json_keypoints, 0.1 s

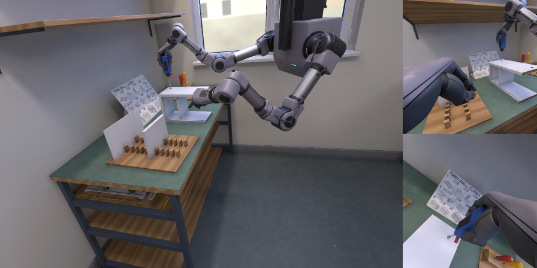R 679 -430 1165, 2 0 -100, 88 -48 2, 36, tips 14 21 124, 23 72 125, 5 72 125, -13 73 121, -32 67 109. L 584 98 1057, -2 -66 -75, -76 50 -42, 0, tips 14 -39 123, 20 -48 125, 5 -50 124, -11 -51 122, -37 -88 109. Base. Camera 789 1060 1417, -17 -87 -47, -96 24 -11
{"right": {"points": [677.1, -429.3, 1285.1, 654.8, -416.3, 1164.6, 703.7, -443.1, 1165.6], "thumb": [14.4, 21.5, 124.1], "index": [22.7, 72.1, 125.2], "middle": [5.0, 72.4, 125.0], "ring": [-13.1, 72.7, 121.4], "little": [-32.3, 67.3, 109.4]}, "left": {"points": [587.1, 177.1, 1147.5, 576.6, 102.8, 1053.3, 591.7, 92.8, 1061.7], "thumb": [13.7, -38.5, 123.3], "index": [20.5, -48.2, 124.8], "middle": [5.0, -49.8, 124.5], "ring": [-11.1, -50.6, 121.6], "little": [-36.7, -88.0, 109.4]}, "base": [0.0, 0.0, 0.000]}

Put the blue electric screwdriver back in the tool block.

{"right": {"points": [678.7, -429.1, 1292.1, 662.3, -419.6, 1171.8, 697.9, -439.5, 1172.3], "thumb": [21.1, 60.5, 109.0], "index": [21.7, 54.5, 120.9], "middle": [5.0, 59.1, 121.2], "ring": [-13.1, 65.2, 119.8], "little": [-31.9, 67.3, 109.4]}, "left": {"points": [586.3, 177.6, 1147.2, 575.7, 103.4, 1053.0, 590.8, 93.4, 1061.4], "thumb": [14.6, -42.1, 122.4], "index": [20.5, -50.9, 124.8], "middle": [5.0, -48.7, 124.6], "ring": [-11.5, -50.5, 121.6], "little": [-37.0, -88.3, 109.3]}, "base": [0.1, -0.1, 0.000]}
